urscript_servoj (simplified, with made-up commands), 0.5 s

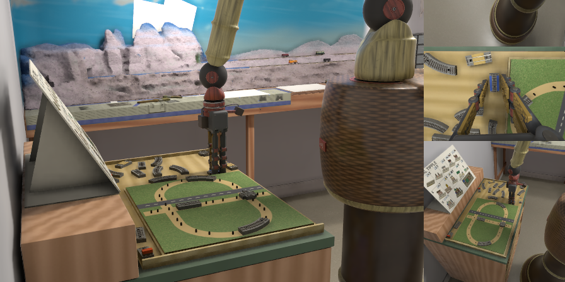R joints 8 29 45 91 0 15 -28, 511 -67 31, 0 0 -100, -34 94 0, 33. Torso joints 410. Base. Camera 595 1295 468, -5 -97 -25, -100 6 -3
servoj([0.1401, 0.4993, 0.7916, 1.5894, 0.0023, 0.2572, -0.4890])
rq_move(191)
set_torso([0.410])
set_base([0.000, 0.000, 0.0000])

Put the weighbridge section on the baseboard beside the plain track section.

servoj([0.1398, 0.5008, 0.7925, 1.5883, 0.0025, 0.2549, -0.4886])
rq_move(226)
